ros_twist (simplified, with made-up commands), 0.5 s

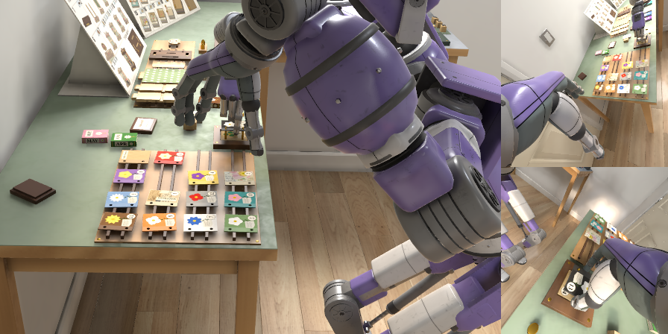R 398 -271 40, 0 2 -100, -1 100 2, 35, tips 15 12 125, 15 80 125, 6 44 69, -10 41 62. L 421 340 323, 0 -1 -100, -67 75 0, 96, tips 15 12 123, 21 -106 124, 4 -106 125, -13 -107 122. Base. Camera 417 1060 676, -4 -87 -49, -100 2 4

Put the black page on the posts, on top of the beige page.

right_twist: {linear: {x: 0.000, y: 0.000, z: -0.029}, angular: {x: 0.00, y: 0.00, z: 0.00}}
right_gripper: {position: 0.020}
right_thumb: {thumb_x: 0.000, thumb_y: 0.003, thumb_z: 0.000}
right_index: {index_x: 0.000, index_y: 0.000, index_z: 0.000}
right_middle: {middle_x: 0.000, middle_y: 0.000, middle_z: 0.000}
right_ring: {ring_x: 0.000, ring_y: 0.000, ring_z: -0.002}
left_twist: {linear: {x: 0.000, y: 0.000, z: 0.000}, angular: {x: 0.00, y: 0.00, z: 0.00}}
left_gripper: {position: 0.096}
left_thumb: {thumb_x: 0.000, thumb_y: 0.000, thumb_z: 0.000}
left_index: {index_x: 0.000, index_y: 0.000, index_z: 0.000}
left_middle: {middle_x: 0.000, middle_y: 0.000, middle_z: 0.000}
left_ring: {ring_x: 0.000, ring_y: 0.000, ring_z: 0.000}
cmd_vel: {linear: {x: 0.000, y: 0.000}, angular: {z: 0.000}}
